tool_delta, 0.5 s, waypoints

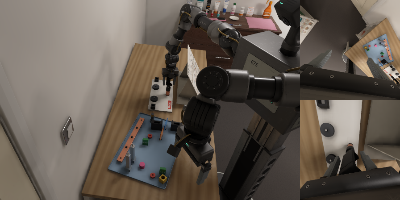R 185 1049 1391, 0 100 -1, 99 0 15, 62. L 144 614 419, 0 100 0, -46 0 89, 110. Base. Camera 1952, 3 66 75, 100 -5 0

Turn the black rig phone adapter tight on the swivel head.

R500501500500500443462 L500500500
